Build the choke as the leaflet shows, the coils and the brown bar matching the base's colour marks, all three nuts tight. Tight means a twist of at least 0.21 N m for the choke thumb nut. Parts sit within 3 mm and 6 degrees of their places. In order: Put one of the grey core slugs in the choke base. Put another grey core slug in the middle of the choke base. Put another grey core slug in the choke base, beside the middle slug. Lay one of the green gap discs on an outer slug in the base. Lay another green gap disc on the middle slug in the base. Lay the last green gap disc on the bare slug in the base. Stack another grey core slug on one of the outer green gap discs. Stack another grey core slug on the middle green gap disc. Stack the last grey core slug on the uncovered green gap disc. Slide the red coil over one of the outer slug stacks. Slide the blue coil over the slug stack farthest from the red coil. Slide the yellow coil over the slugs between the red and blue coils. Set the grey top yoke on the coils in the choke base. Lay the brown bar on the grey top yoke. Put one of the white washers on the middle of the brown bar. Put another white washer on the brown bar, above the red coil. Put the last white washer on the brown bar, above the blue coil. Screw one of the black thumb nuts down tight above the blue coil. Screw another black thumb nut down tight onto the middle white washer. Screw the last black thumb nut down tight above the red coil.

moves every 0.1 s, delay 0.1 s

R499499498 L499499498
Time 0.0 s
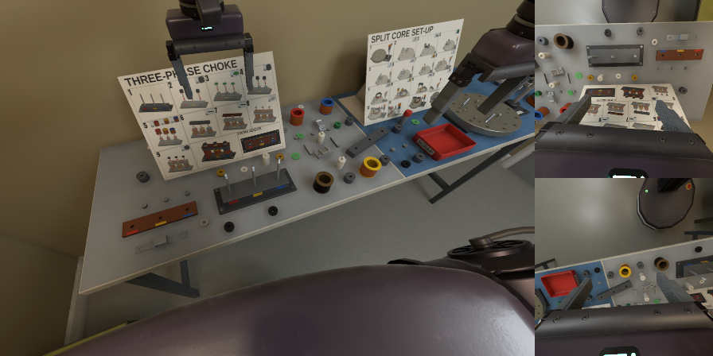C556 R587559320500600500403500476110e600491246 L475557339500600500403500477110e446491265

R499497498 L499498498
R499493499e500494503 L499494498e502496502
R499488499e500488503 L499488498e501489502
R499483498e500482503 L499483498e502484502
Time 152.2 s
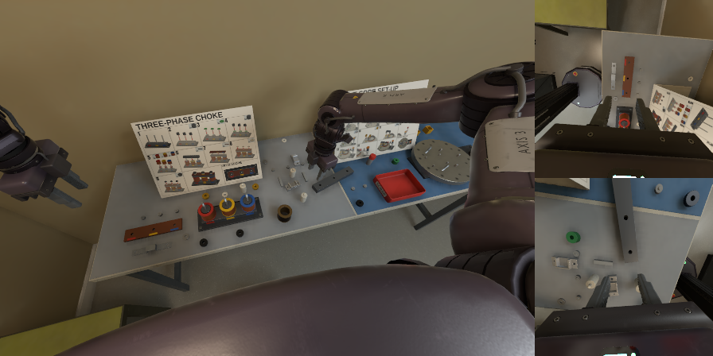C556 R545652356500600500544500410046e590544309 L389601303500600500478500598041e374524231

R545510516500497500500
R536509512500497500500
R525506508501498500500
R513503503501499499500
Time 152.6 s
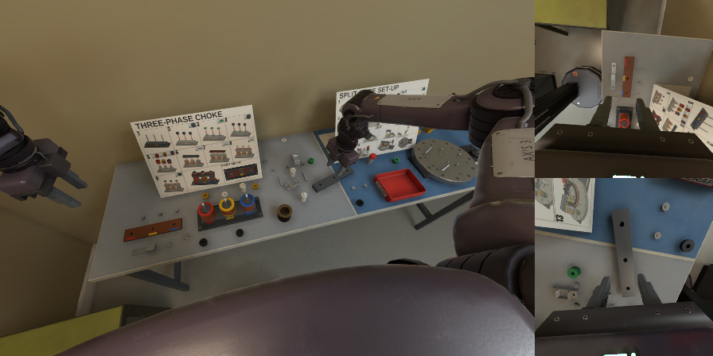C556 R567657364500600499549500413046e594548306 L389601303500600500478500598041e374523231

R504500500
hold
hold
hold
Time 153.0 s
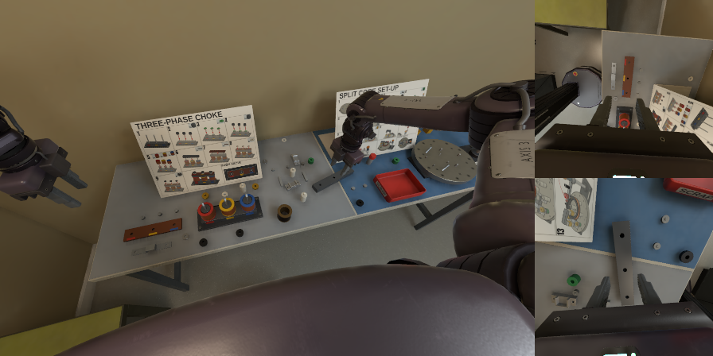C556 R570658365500600500550500413046e595549306 L389601303500600500478500598041e374524231

hold
hold
R499499498
hold
hold
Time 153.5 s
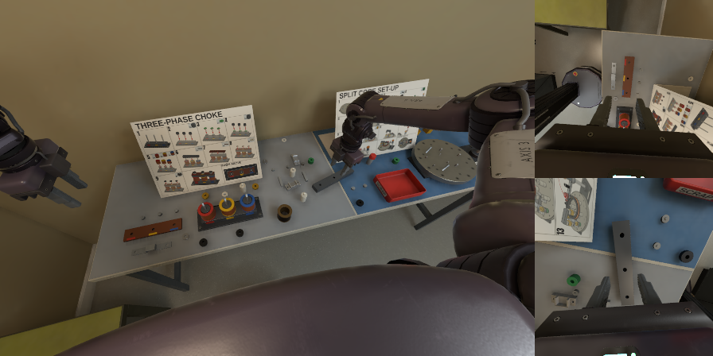C556 R570658365500600500550500413046e595549306 L389601303500600500478500598041e374524231

R500499499
hold
R500506499500500500494
R500516498
R500526497
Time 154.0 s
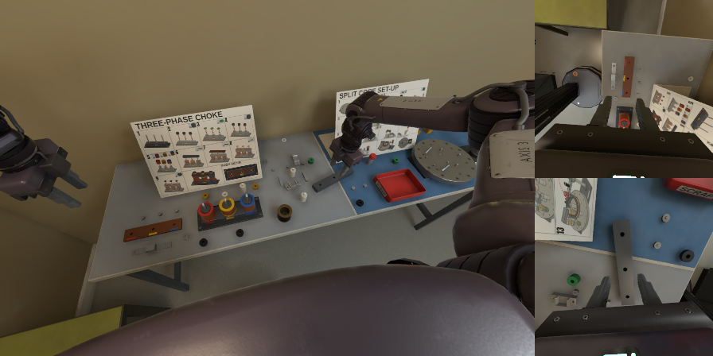C556 R570658365500600500549500413046e594549306 L389601303500600500478500598041e374524231

R501534498
R501532499
R500521499
R500509499
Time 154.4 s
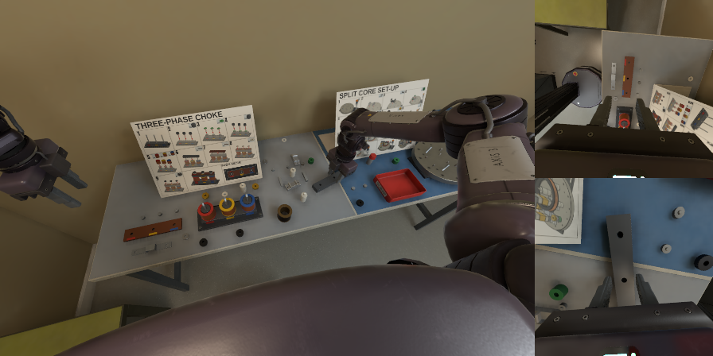C556 R570673364501600499549499413040e590557308 L389601303500600500478500598041e374524231

R500502498
hold
hold
R501499499
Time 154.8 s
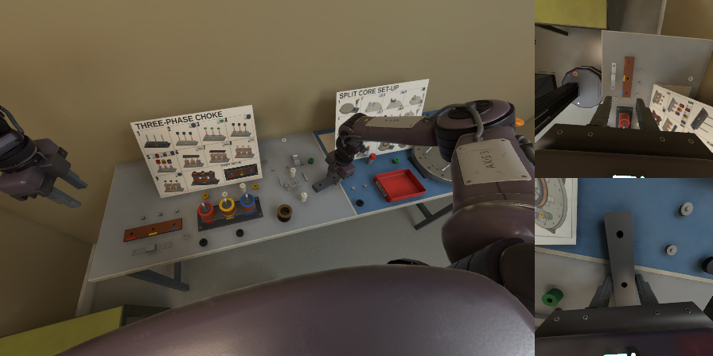C556 R570676364500600500550500413040e589559308 L389601303500600500478500598041e374524231

hold
hold
R501499499
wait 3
R500499499500500500483
hold
hold
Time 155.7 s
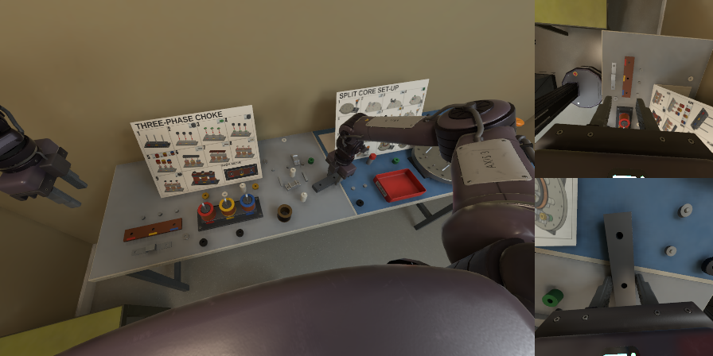C556 R570675365501600500549500413040e589559308 L389601303500600500478500598041e374524231

hold
hold
hold
R500493499
R500482499
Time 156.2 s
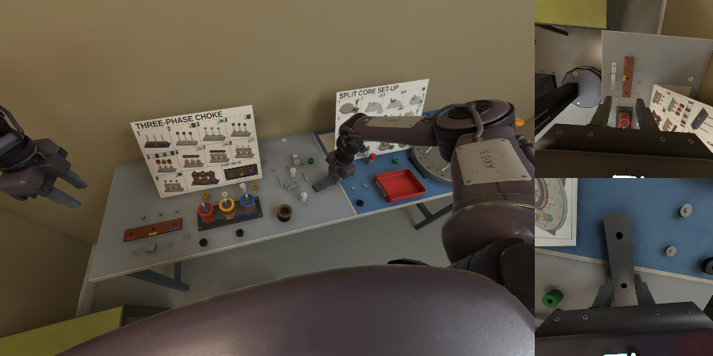C556 R570675365501600500549500413034e589559309 L389601303500600500478500598041e374524231

R500465500
R499450499
R491445494500501501500
R479452489500502501500
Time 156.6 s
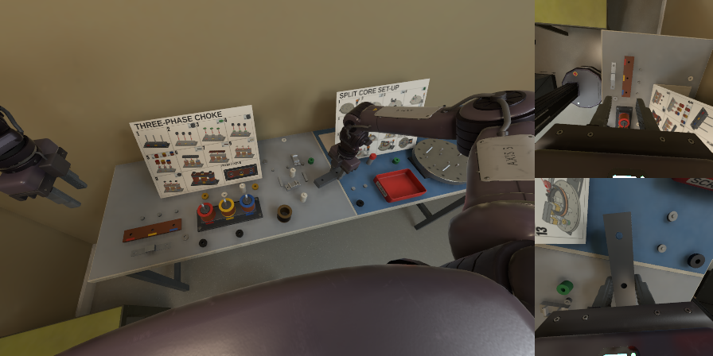C556 R570666364501600500550500413034e594552305 L389601303500600500478500598041e374523230

R467465484500503500500
R458478480500503500500e494490504
R453484478500503500500
R452485477500503500500
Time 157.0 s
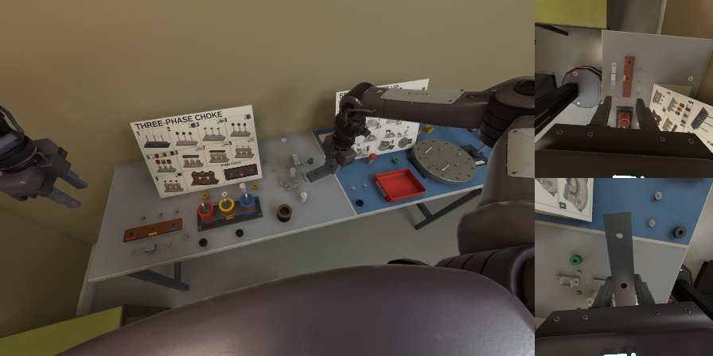C556 R560650359500600500546500411034e596545304 L389601303500600500478500598041e374523231

R453485476500503500500
R455486476500503501500
R454486476500503501500e478496512
R454486477500503500500e472496514
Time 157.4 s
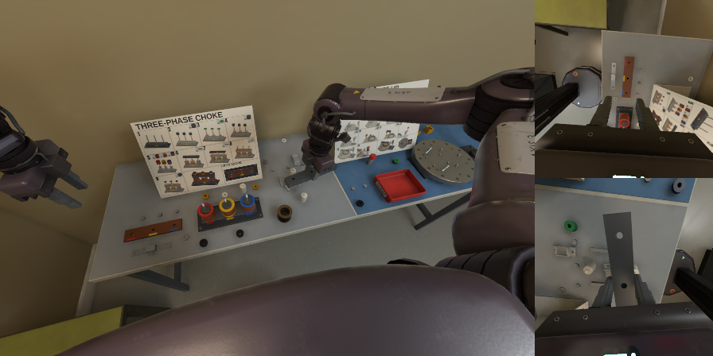C556 R537645348500600500541500409034e591545307 L389602303500600500478500598041e374524230

R454486478500503500500e472498513
R453488477500503501500e470500512
R454489476500503501500e464494512
R454491476500503500500e458491512
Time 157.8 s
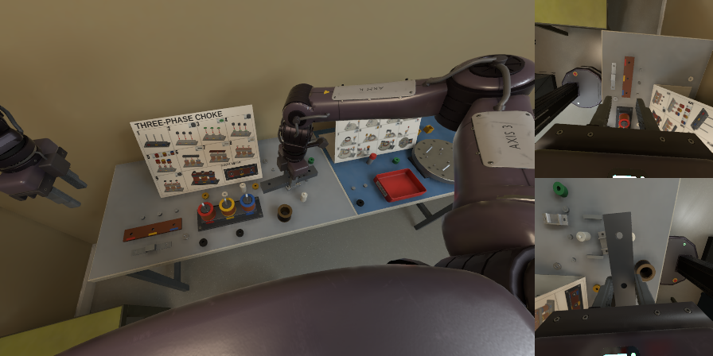C556 R519640340500600500536500407034e580543313 L389601303500600500478500598041e374524231

R454493476500503500500e458496510
R454495476500503501500e459500507
R454493477500503501500e455492503
R455493477500503501500e452492500
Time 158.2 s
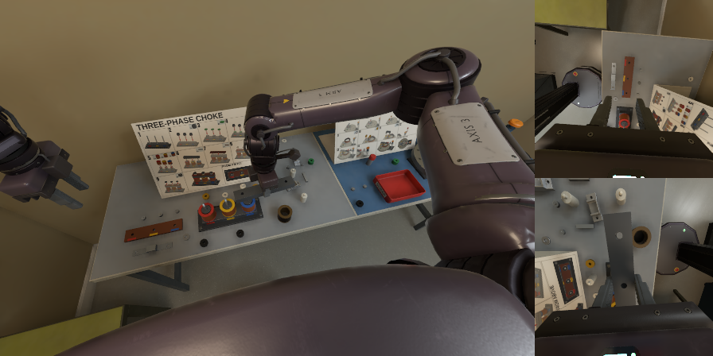C556 R498640330501600500531500405034e563543318 L389602303500600500478500598041e374524231

R456493477500503500500e456500499
R455492477500503501500e455501496
R461494480500503501500e459494493
R472495484e467493492
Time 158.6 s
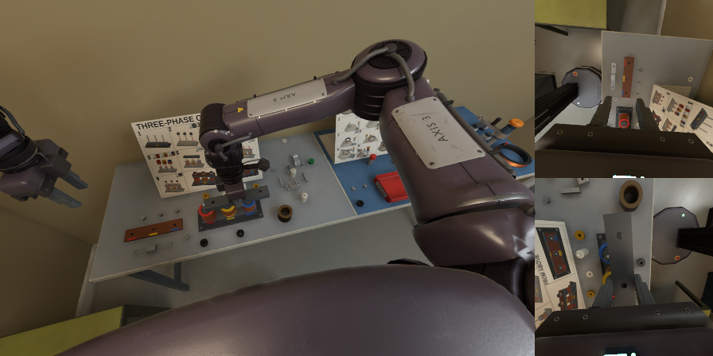C556 R474637319500600500526500403034e543541317 L390602303500600500478500598041e375524231

R484494491500501501500e479496494
R496495496e493500498
R502496499e497500499
Re497500499
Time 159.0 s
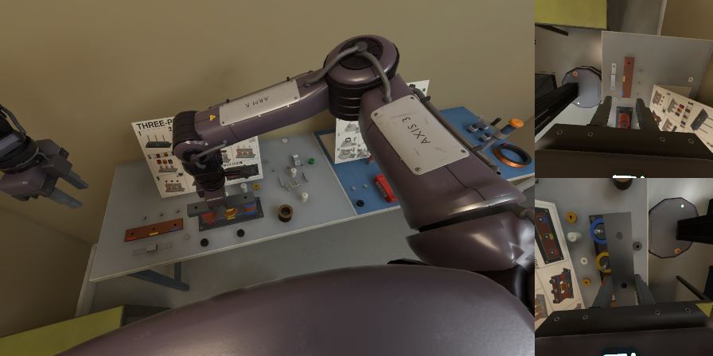C556 R465637315500600500524500403034e535539315 L390602303501600500478500598041e376524231

hold
R500498505
R499501516
R500506523
